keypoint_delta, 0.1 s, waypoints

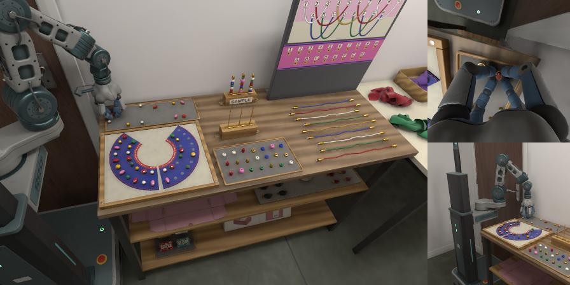R -370 765 831, 0 100 0, 26 0 97, 22, tips 0 -21 157, 20 0 157, 0 20 157, -20 0 157. Base. Camera 787, 5 74 67, 100 -7 0

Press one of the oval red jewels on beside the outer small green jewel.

R500501500503500508498500490t500505500i495500500m500494500r506500500 B501500500
